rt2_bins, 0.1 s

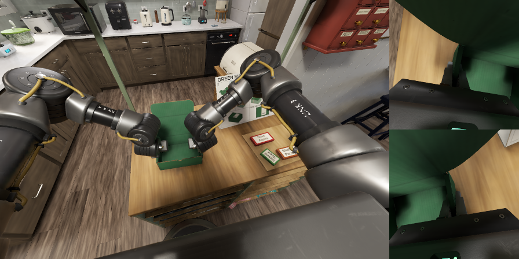R 522 -111 886, 52 -2 -85, -4 -100 0, 9. L 530 89 888, 50 -2 -87, -4 -100 0, 10. Base. Head -11 49. Camera 149 -15 1449, 64 -13 -76, -20 -98 0

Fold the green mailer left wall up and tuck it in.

0 128 128 128 128 128 128 240 128 128 126 128 128 128 236 128 128 128 128 128
